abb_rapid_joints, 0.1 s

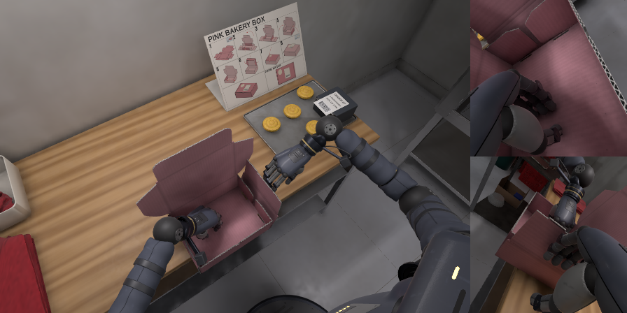R joints 25 40 -19 98 96 -85 -63, 463 -187 914, 0 29 -96, 0 96 29, 49, tips 15 14 125, 21 79 126, 4 79 125, -13 79 121, -27 82 109. L joints 47 36 -67 96 75 -55 -32, 484 61 817, 1 -1 -100, -19 98 -1, 21, tips 16 -31 123, 21 -66 125, 4 -68 125, -12 -69 121, -27 -71 109. Torso joints 713. Base. Camera 189 154 1728, 45 -29 -84, -54 -84 0
T_ROB_R: MoveAbsJ [24.5,40.3,-18.5,98.3,95.9,-84.9,-63.4], vmax, fine, tool0;
T_ROB_R: g_MoveTo 49.1;
T_ROB_R: Set_thumb [14.8,14.5,124.6];
T_ROB_R: Set_index [20.7,78.5,125.8];
T_ROB_R: Set_middle [4.0,78.6,125.4];
T_ROB_R: Set_ring [-12.7,79.3,121.5];
T_ROB_R: Set_little [-27.4,81.8,109.4];
T_ROB_L: MoveAbsJ [47.2,36.2,-67.0,95.6,75.2,-55.3,-32.4], vmax, fine, tool0;
T_ROB_L: g_MoveTo 21.4;
T_ROB_L: Set_thumb [15.5,-30.6,123.5];
T_ROB_L: Set_index [21.2,-66.3,124.9];
T_ROB_L: Set_middle [4.5,-67.8,124.8];
T_ROB_L: Set_ring [-12.3,-68.9,121.4];
T_ROB_L: Set_little [-27.3,-70.7,109.3];
Set_torso [713.1];
Set_base [0.0,0.0,0.0];

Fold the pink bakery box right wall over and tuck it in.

T_ROB_R: MoveAbsJ [28.6,37.9,-22.6,101.9,91.3,-84.7,-55.8], vmax, fine, tool0;
T_ROB_R: g_MoveTo 49.8;
T_ROB_R: Set_thumb [14.5,14.3,124.5];
T_ROB_R: Set_index [20.7,78.6,125.8];
T_ROB_R: Set_middle [4.3,79.6,125.7];
T_ROB_R: Set_ring [-12.7,79.4,121.5];
T_ROB_R: Set_little [-27.4,81.1,109.3];
T_ROB_L: MoveAbsJ [46.8,36.2,-67.3,94.9,75.3,-55.0,-33.1], vmax, fine, tool0;
T_ROB_L: g_MoveTo 27.4;
T_ROB_L: Set_thumb [14.7,-25.6,124.7];
T_ROB_L: Set_index [21.2,-67.7,124.7];
T_ROB_L: Set_middle [4.5,-68.0,124.9];
T_ROB_L: Set_ring [-12.3,-68.7,121.4];
T_ROB_L: Set_little [-27.4,-70.9,109.4];
